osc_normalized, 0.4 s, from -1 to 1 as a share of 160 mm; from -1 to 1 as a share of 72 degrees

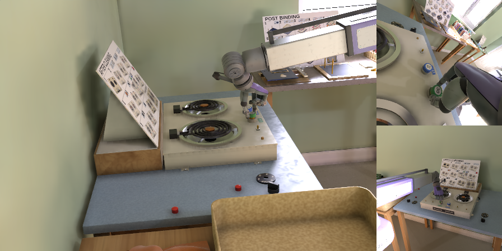R 679 -34 91, 0 1 -100, -64 -77 -1, 8, tips 17 26 122, 15 64 123, 7 33 70, -8 28 64, -17 31 56. Base. Camera 732 1395 662, 11 -91 -39, -99 -9 -8

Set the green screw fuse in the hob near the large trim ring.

[0.003, 0.013, 0.011, -0.002, -0.001, 0.260, 0.82, -0.008, -0.109, 0.031, -0.010, 0.094, 0.018, 0.000, 0.000, 0.000, 0.000, 0.000, 0.000, 0.000, 0.000, 0.000, 0.000, 0.000, 0.000]
